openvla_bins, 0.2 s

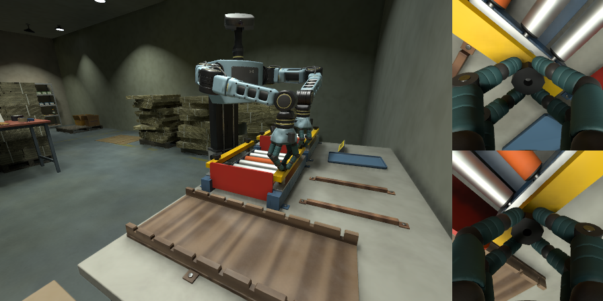R 200 50 720, 2 96 28, 96 -10 26, 8, tips 19 -11 129, 19 13 130, -19 11 130, -19 -14 130. L 360 -30 981, 2 96 28, -15 -27 95, 9, tips 20 12 129, 19 -14 129, -19 -10 129, -19 11 129. Base. Camera 379, -3 -96 -28

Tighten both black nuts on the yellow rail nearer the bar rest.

128 128 128 130 189 146 0 129 127 129 128 129 129 128 130 129 128 127 129 128 128 128 128 189 146 0 128 129 129 128 127 130 128 127 129 128 129 129 128 128 128
